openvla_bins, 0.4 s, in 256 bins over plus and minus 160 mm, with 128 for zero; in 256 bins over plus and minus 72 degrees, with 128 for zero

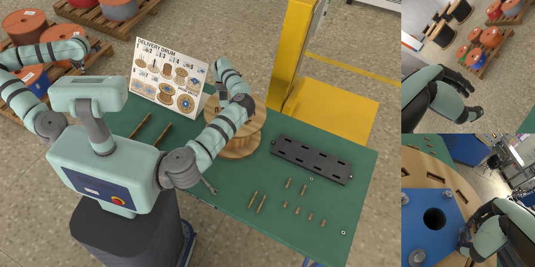R 106 -91 1396, 2 57 82, 1 82 -57, 3, tips 16 28 90, 15 49 92, 5 38 52. L -514 -279 1353, 2 57 82, 73 55 -40, 27, tips 13 -20 104, 18 -59 105, 3 -59 105. Base. Camera 1289, -1 -57 -82

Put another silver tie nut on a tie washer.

129 127 130 129 177 200 0 128 128 128 128 128 128 128 128 128 128 128 128 128 128 128 84 128 128 128 128 128 128 128 128 128 128 128 128
